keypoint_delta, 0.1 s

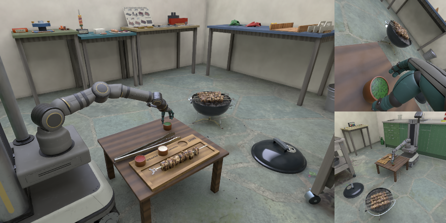R -8 651 1188, 0 100 0, 63 0 78, 68, tips 13 -1 105, 17 80 105, 3 80 105. Base. Camera 1019, 0 44 90, 100 1 0

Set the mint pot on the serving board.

R500527502497500496503500503t500501500i500500500m500500500 B500500500
